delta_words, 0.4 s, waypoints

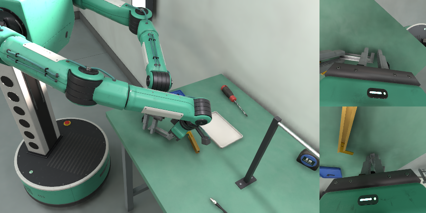R 88 771 682, -38 89 27, -56 1 -83, 12. L 0 769 712, -14 97 -19, -83 0 56, 26. Camera 793, 4 67 74, 100 -6 0

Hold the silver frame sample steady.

R left 1 down 2 away 1 tipaway 0 close 12 L up 9 near 1 tipaway 0
